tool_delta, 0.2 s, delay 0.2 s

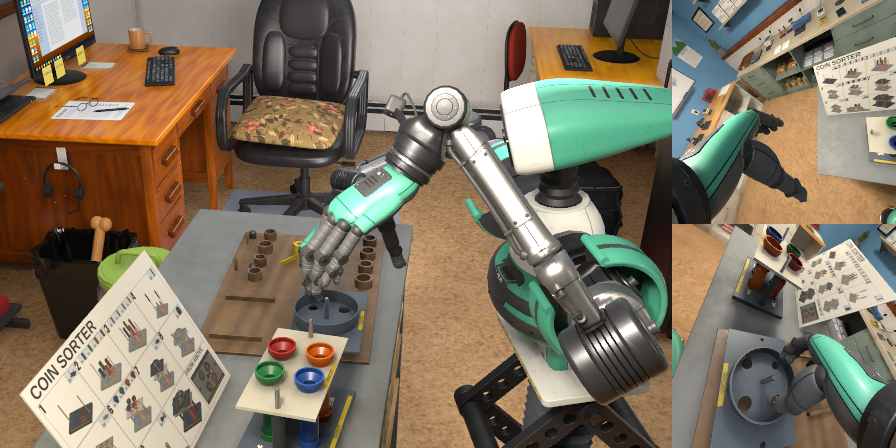R -12 875 1442, 1 100 0, -56 0 -83, 59, tips 15 9 124, 24 84 126, 7 84 125, -10 40 66, -22 39 59. L 28 496 863, 0 100 1, 93 0 37, 96, tips 15 12 123, 21 -106 124, 4 -106 125, -13 -107 122, -28 -104 102. Base. Camera 977, 0 45 89, 100 -1 0

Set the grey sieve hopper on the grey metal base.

R500499517500500500487t500509500i500492500m500492500r500500500l500500500 B500500500
